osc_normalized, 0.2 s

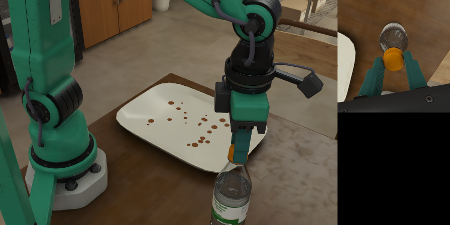R 312 -172 220, 1 -1 -100, -19 -98 0, 31. Camera 141 -616 626, 10 80 -59, 99 -12 1

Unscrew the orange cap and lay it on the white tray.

[0.001, 0.001, -0.006, 0.000, 0.000, 0.000, 1.00]
